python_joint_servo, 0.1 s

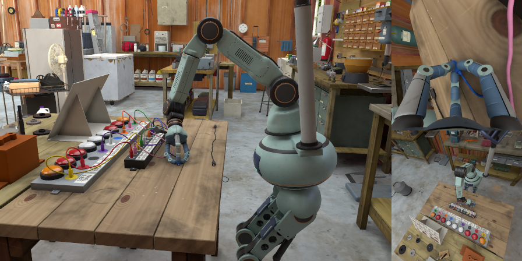R joints -1 39 115 65 56 22, 370 200 13, -18 75 -64, 14 -62 -77, 9, tips 0 -13 145, 11 2 145, -13 2 145. Torso joints 266. Base. Camera 200 1369 464, 9 -96 -27, -100 -9 1
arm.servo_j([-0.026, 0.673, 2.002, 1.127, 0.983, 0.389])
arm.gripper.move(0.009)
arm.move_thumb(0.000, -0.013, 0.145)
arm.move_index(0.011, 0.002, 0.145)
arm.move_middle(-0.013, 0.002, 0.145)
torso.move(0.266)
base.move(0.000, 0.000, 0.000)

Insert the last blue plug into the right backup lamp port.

arm.servo_j([-0.027, 0.676, 2.000, 1.128, 0.978, 0.388])
arm.gripper.move(0.000)
arm.move_thumb(0.000, -0.004, 0.141)
arm.move_index(-0.002, -0.001, 0.138)
arm.move_middle(0.001, -0.001, 0.138)
